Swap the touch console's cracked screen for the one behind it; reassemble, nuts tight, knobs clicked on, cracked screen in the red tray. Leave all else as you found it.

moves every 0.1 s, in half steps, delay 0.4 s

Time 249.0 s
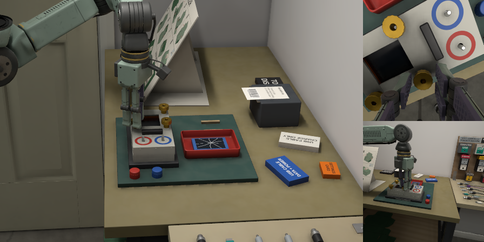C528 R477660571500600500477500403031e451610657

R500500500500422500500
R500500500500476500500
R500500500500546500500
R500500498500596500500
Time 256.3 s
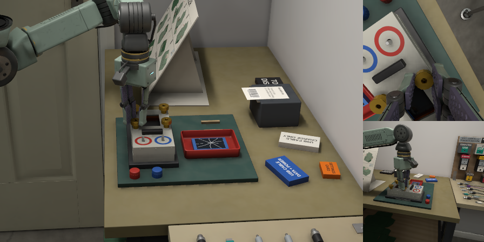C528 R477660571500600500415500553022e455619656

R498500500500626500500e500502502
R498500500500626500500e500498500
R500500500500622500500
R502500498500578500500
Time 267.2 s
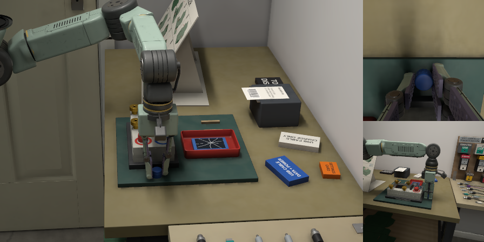C528 R491676539500600500401500489023e465618626

R500450500
R500420502
R501410510
R508422539
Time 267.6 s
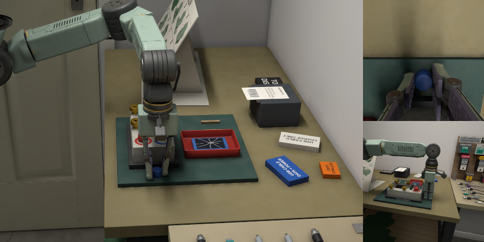C528 R491676539500600500401500489022e465618626

R510448567
R511482581
R511504577
R507516547
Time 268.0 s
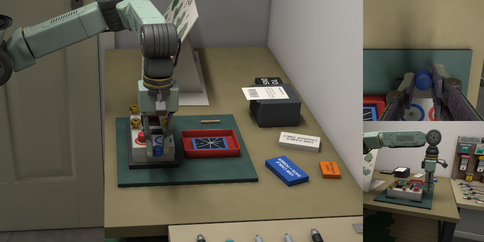C528 R491659541500600500401500489022e463612625

R503514518
hold
hold
hold
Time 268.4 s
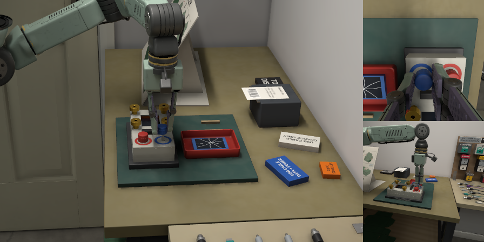C528 R493656556500600500401500489022e459609637

R502508500
R502516500
R500520500
R500520500
R500520500
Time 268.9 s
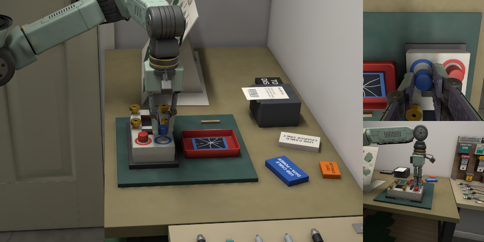C528 R493658557500600500401500489022e459610639

R500520500
R500524500
R500530500
R500530500
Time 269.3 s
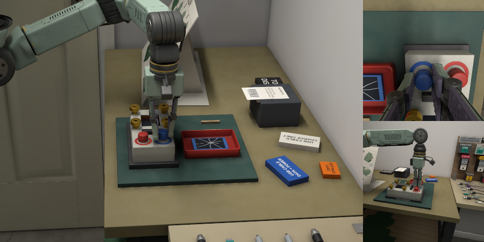C528 R493661557500600500401500489022e459612640

hold
hold
hold
R500510500
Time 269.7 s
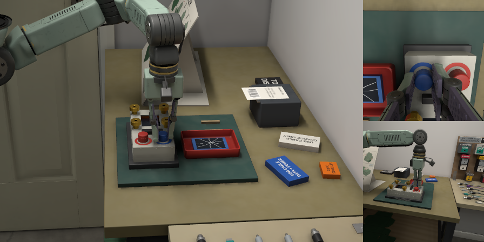C528 R493662557500600500401500489022e460612640

R500498500
R500494500
hold
hold
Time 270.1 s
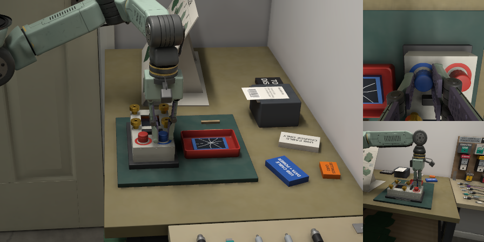C528 R493663557500600500401500489022e460612640

R500494500500500500511
hold
hold
hold
hold
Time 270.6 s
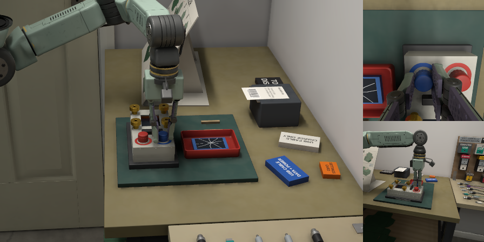C528 R493663557500600500401500489022e460612640

hold
R500488500
R500468500
R496442496
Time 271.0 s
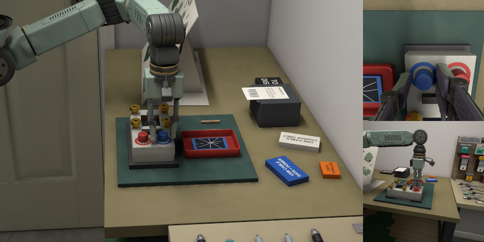C528 R493662557500600500401500489033e459612640

R487422491
R473414484500500500537
R461416477
R460430475
R467446482
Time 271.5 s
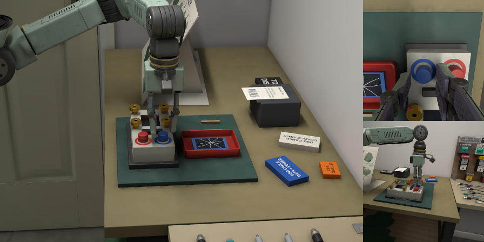C528 R493656557500600500401500489033e459609639

R479464489
R490484493
hold
hold
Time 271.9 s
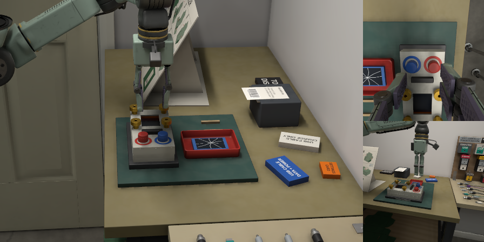C528 R486639553500600500401500489048e456601635

hold
hold
hold
hold
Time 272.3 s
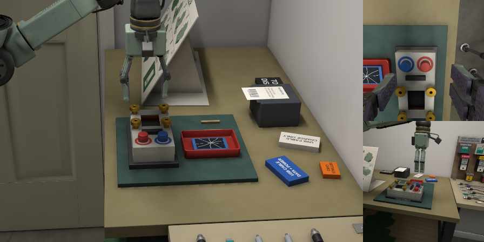C528 R483634551500600500401500489070e455599633

hold
hold
hold
hold
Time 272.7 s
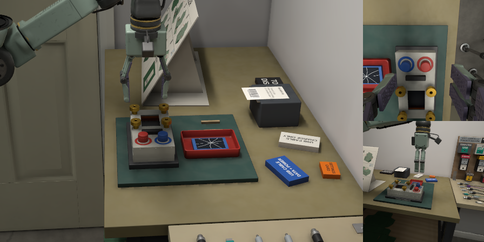C528 R484634551500600500401500489070e455599633

hold
hold
hold
hold
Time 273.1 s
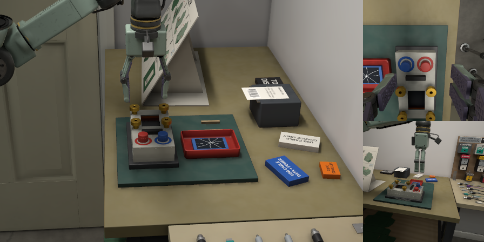C528 R484635551500600500401500489070e455599633

done
